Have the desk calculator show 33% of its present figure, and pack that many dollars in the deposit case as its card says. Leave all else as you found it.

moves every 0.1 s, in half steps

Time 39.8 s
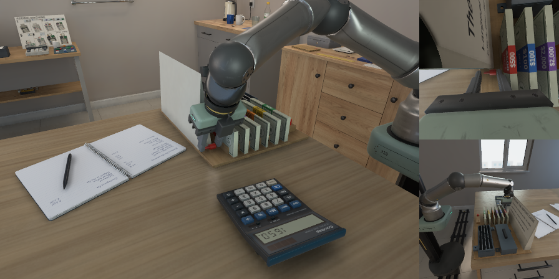C529 R498584390483591537589498546034e571516432

R498502502498500500500
R498506504
R500508506
R500506504
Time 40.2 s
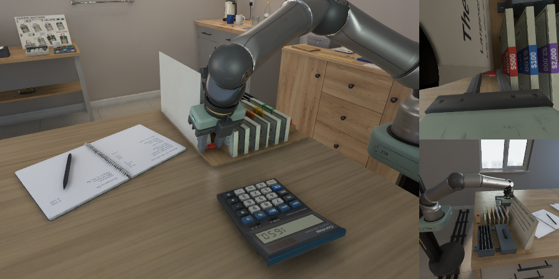C529 R498585391483592536589499546034e570516433

R498504502
hold
hold
R500500502500500500492
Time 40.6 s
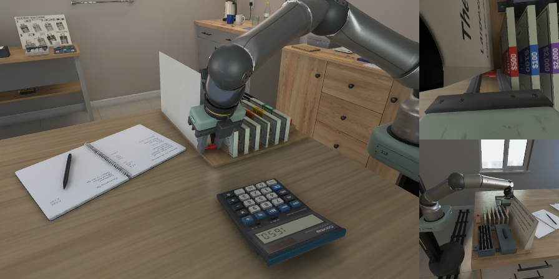C529 R498586391483592536589499546034e570516433

hold
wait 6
R500498500
R500494498
R502482496
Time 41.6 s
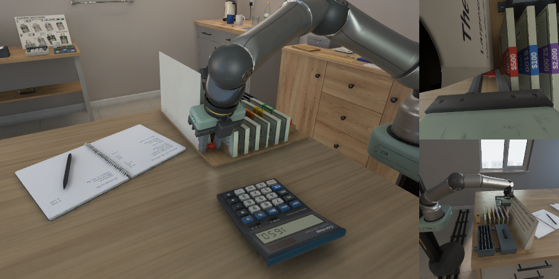C529 R498585391483592536589498546029e570516433

R504470492
R502458494
R500450498
R500440500
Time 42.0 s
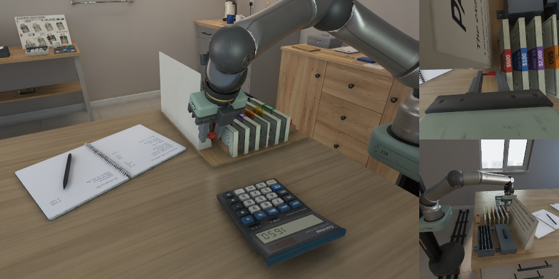C529 R498576390483592536589499546029e572513432

R504434498
R520452491500488496500
R539476486498474492500
R551492482496468492500
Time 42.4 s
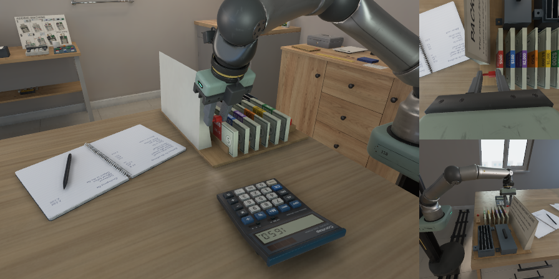C529 R503566388482592534584496555029e576507433

R557502479496468490500
R559508477496468490500
R559510479496466490500
R559508479496466490500
